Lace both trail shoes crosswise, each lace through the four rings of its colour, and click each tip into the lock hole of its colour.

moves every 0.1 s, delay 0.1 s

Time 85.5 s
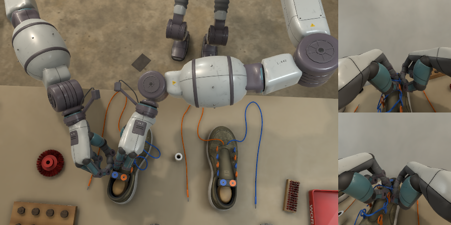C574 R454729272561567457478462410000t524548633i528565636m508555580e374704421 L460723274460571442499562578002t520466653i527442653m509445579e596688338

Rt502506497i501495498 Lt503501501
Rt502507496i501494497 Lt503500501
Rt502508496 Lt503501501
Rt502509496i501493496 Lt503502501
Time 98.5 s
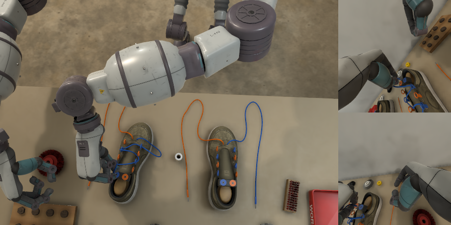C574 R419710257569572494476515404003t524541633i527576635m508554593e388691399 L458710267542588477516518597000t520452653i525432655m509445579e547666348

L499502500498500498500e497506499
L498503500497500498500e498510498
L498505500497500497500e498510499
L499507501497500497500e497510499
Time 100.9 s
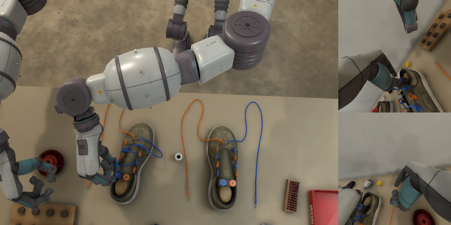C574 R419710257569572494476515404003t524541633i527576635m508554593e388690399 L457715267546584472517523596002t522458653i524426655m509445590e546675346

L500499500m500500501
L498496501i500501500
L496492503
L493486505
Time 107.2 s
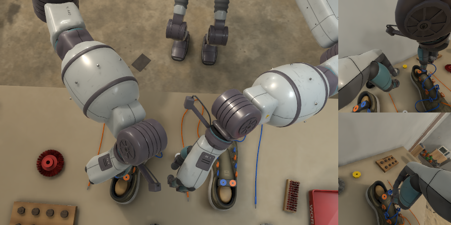C574 R460714266503600501404503473000t525548634i528565636m508554592e426662373 L500703266461592497525514596003t522459653i524425655m509445593e625697344

Rm500500496
Rm500500496
Rm500500496
Rm500500496
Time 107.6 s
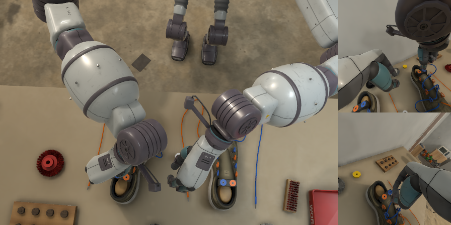C574 R460714266503600501404503473000t525549634i528564636m509554587e426662373 L500703266461592497525514596003t522459653i524425655m509445593e625697344

Rm500500496
Rm500500496
Rm500500496
R501500500m500501497
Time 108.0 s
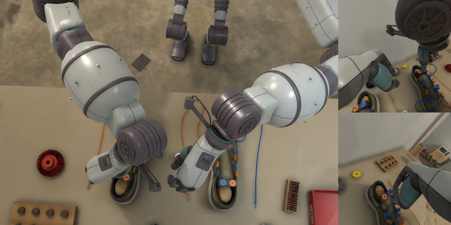C574 R460714266503600501404503473000t525549634i528564636m509554582e426662373 L500703266461592497525514596003t522459653i524425655m509445593e625697344

Rm500501498
hold
Rm500501499
hold
R500501500
R501504500
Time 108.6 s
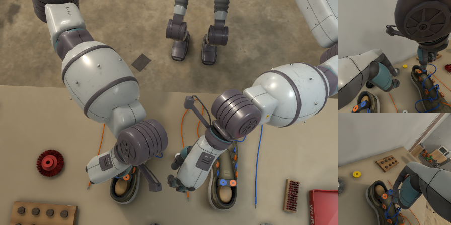C574 R460714266503600501404503473000t525549634i528564636m509556579e427662373 L500703266461592497525514596003t522459653i524425655m509445593e625697344

R501507499
R501510499
R500512500
R500513500
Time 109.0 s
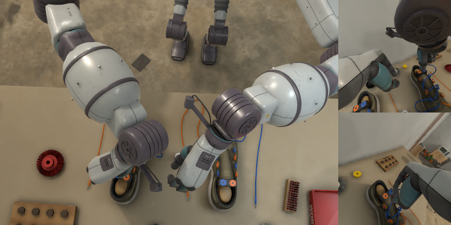C574 R460716266503600501404503473000t525549633i528564635m509556579e427663372 L500703267461592497525514596003t522459653i524425655m509445593e625697344

R500511499
hold
R501507499
R500503499
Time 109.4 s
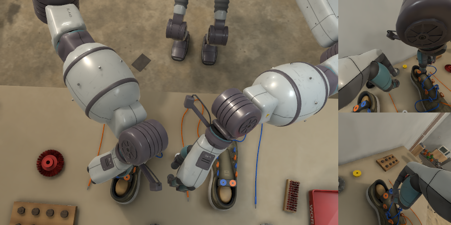C574 R460717267503600501404503474000t525549633i528564635m509556579e426664372 L500703267461592497525514596003t522459653i524425655m509445593e625697344

R500499499
R500496499
R501496499
Rt502518490i503484489
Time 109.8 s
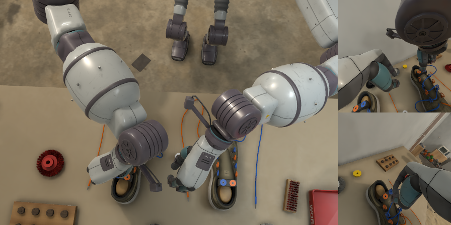C574 R460716266503600501404503473000t525549633i528564635m509556579e426663372 L500703266461592497525514596003t522459653i524425655m509445593e626698344

R500498500t502515492i503486491
Rt502517490i503484489
Rt502519489i503483488
Rt502516490i503485489m500500501
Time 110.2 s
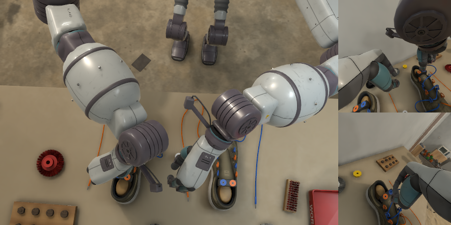C574 R460716266503600502404503473000t525549634i528565636m509556579e427663372 L500703266461592497525514596003t522459653i524425655m509445593e625697344

Rt501506495i501496495m500499506
Rt499493499i498509499m500497510
Rt499489500i498514500m500499509
Rt500487500i498514500m500501508
Rt500492501i499508501m500500503
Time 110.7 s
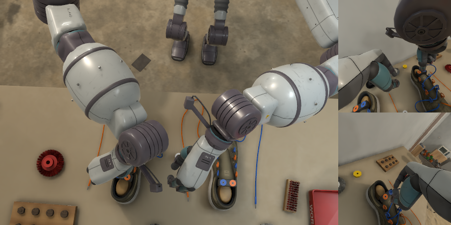C574 R460716266503600501404503473000t524547632i528569634m509554586e427663372 L500703266461592497525514596003t522459653i524425655m509445593e625697344

Rt500497500i500502500m500500504
hold
R500499500t500501500i500499500
R500496500
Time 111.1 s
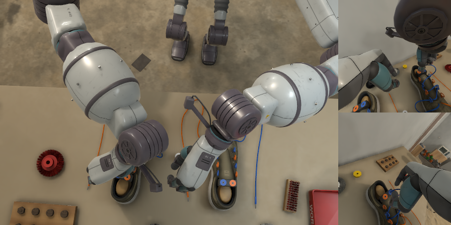C574 R460716266503600501404503473009t524537633i526579635m509554592e427663372 L500703266461592497525514596003t522459653i524425655m509445593e625697344

R500490500
R500483500
R500478500
R500476500
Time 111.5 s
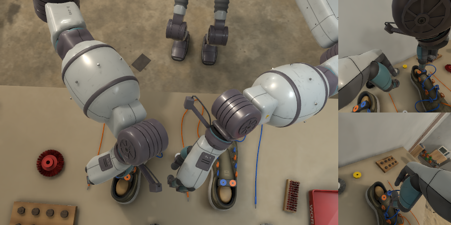C574 R460711266503600502404503473008t524538633i526579635m509554593e427661373 L500703266461592497525514596003t522459653i524425655m509445593e625697344

R500479500
R500485500
R500492500
hold
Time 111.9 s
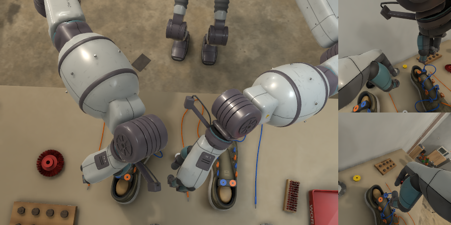C574 R460703266503600501404503473008t524538633i526579635m509554593e429657373 L500703266461592497525514596003t522459653i524425655m509445593e625697344

hold
R501500500
hold
hold
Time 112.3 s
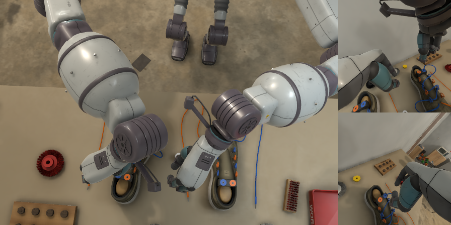C574 R460702266503600501404503473008t524538633i526579635m509554593e429657373 L500703266461592497525514596003t522459653i524425655m509445593e625697344

Li500499500
Lt499505502i499492502
Lt499522503i498474503
Lt500536502i498457500
Lt501547497i499456496
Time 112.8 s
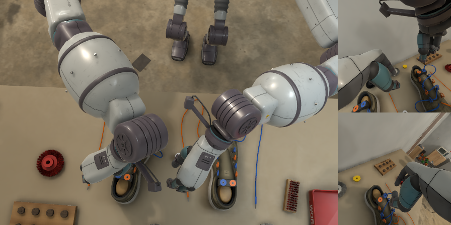C574 R460702266503600501404503473008t524538633i526579635m509554593e429657373 L500703266461592497525514596014t521465655i523416657m509445593e625697344

Lt501536496i500470495
hold
hold
hold
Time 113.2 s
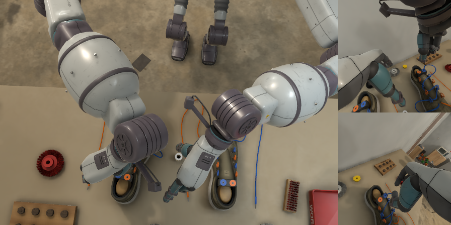C574 R460702266503600501404503473008t524538633i526579635m509554593e429657373 L500703266461592497525514596084t522513652i522371653m509445593e625697344

R490501499498505500500t500501500i500498500 L498500503t500494501i500501500
R478502499496510500500 L496501506499500499500t500490501i500505501
R462504498493517499500t501506498i501494498m500500497 L493501510t500488501i500508502
R451505497491522499500t500502500i500499500m499500500 L490501513500499498500t500489500i500509501
